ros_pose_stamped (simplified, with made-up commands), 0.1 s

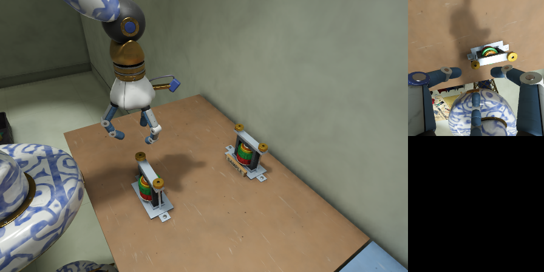R 369 -11 1032, 0 0 -100, -69 -73 0, 59, tips 0 -38 139, 33 19 139, -33 19 139. Base. Camera 216 -487 1430, 45 63 -64, 84 -54 6
pose: {position: {x: 0.3694, y: -0.0106, z: 1.0316}, orientation: {x: 0.930, y: -0.369, z: 0.000, w: 0.001}}
gripper: {position: 0.0594}
thumb: {thumb_x: 0.0000, thumb_y: -0.0375, thumb_z: 0.1393}
index: {index_x: 0.0328, index_y: 0.0187, index_z: 0.1391}
middle: {middle_x: -0.0326, middle_y: 0.0191, middle_z: 0.1392}
base: {forward: 0.0000, left: 0.0000, turn_left: 0.000}

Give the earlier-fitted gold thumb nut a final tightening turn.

pose: {position: {x: 0.3697, y: -0.0102, z: 1.0388}, orientation: {x: 0.930, y: -0.368, z: -0.001, w: 0.001}}
gripper: {position: 0.0592}
thumb: {thumb_x: 0.0000, thumb_y: -0.0374, thumb_z: 0.1387}
index: {index_x: 0.0329, index_y: 0.0185, index_z: 0.1391}
middle: {middle_x: -0.0326, middle_y: 0.0191, middle_z: 0.1390}
base: {forward: 0.0000, left: -0.0001, turn_left: 0.000}
